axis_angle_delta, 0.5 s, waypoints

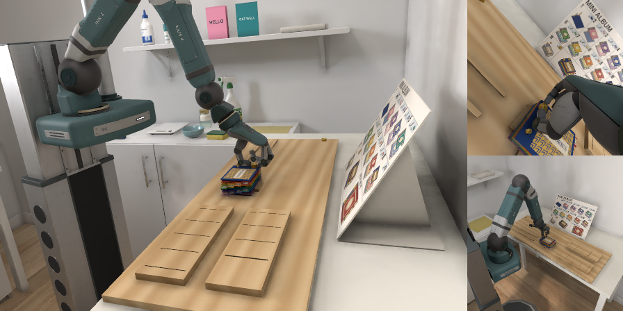R 497 176 55, -5 -2 -100, 94 35 -5, 8, tips 20 31 106, 18 64 109, 6 45 69. Base. Camera 992 -650 414, -53 79 -31, 84 53 -9

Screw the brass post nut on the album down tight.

position: 0.0 0.0 0.0; gripper: 0.2; thumb: -1.3 0.4 0.0; index: 1.1 -0.6 -0.1; middle: 0.0 0.0 -0.1
